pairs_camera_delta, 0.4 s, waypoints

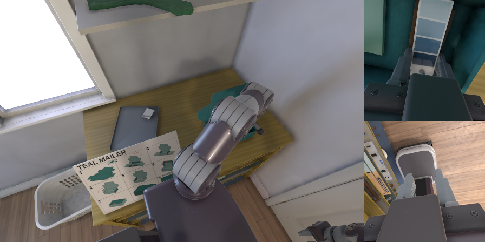R 467 442 621, -6 58 81, 36 77 -52, 38. L 336 46 986, -6 44 89, 90 -36 24, 43. Base. Head 68 56. Camera 887, 0 -56 -83

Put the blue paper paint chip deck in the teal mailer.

R: position x=+0 y=+0 z=+0 rotation rx=+0.1 ry=+0.0 rz=+0.0 | L: position x=-1 y=+2 z=+3 rotation rx=+0.2 ry=+0.1 rz=+0.0 grip=+15 | base forward=+0 left=+0 turn_left=+0.0
